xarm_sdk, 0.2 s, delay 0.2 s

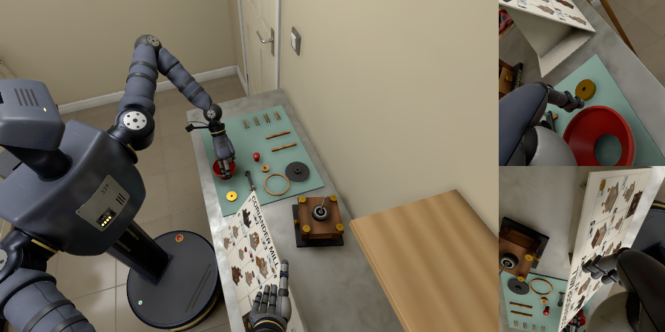R 623 8 375, -24 94 -24, 1 -25 -97, 96, tips 15 -12 123, 21 106 124, 4 106 125, -13 107 122, -28 104 102. L 221 404 83, 0 1 -100, -66 75 0, 96, tips 15 12 123, 24 -101 126, 6 -106 125, -10 -40 66, -21 -39 60. Base. Camera 660 -136 1019, -29 50 -82, 91 41 -7
right.set_servo_cartesian([623.1, 7.8, 374.5, -103.9, 3.0, 13.8])
right.set_gripper_position(850)
right.move_thumb(15.0, -12.0, 123.1)
right.move_index(21.1, 105.7, 124.2)
right.move_middle(3.9, 106.3, 125.3)
right.move_ring(-12.5, 106.7, 121.6)
right.move_little(-28.2, 104.4, 102.2)
left.set_servo_cartesian([221.4, 403.9, 83.0, 179.7, 0.4, -138.5])
left.set_gripper_position(850)
left.move_thumb(14.8, 12.1, 122.8)
left.move_index(23.6, -101.3, 125.7)
left.move_middle(6.4, -106.4, 125.4)
left.move_ring(-9.9, -40.1, 65.7)
left.move_little(-21.3, -39.2, 59.6)
base.move(0.0, 0.0, 0.0)

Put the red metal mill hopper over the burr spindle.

right.set_servo_cartesian([623.3, 8.1, 374.4, -103.9, 3.1, 13.8])
right.move_thumb(14.9, -12.0, 123.1)
right.move_ring(-12.6, 106.7, 121.6)
left.set_servo_cartesian([222.0, 403.7, 65.1, 180.0, 0.4, -138.9])
left.move_thumb(14.8, 11.8, 123.1)
left.move_index(23.7, -107.1, 123.5)
left.move_middle(6.4, -106.6, 125.4)
left.move_little(-20.9, -39.1, 59.6)
